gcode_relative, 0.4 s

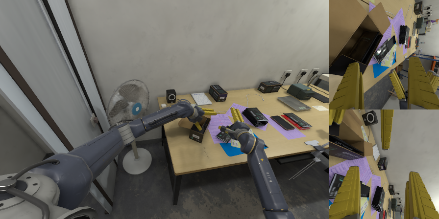R 801 -73 208, 88 44 -18, 30 -23 93, 110. L 783 37 163, 54 -58 -62, 42 -45 79, 110. Camera 99 35 747, 72 32 -62, 41 -91 0

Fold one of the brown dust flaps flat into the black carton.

T2 G91 G1 X11.2 Y7.5 Z-11.9 A0.0 B0.0 C0.0 S110.1
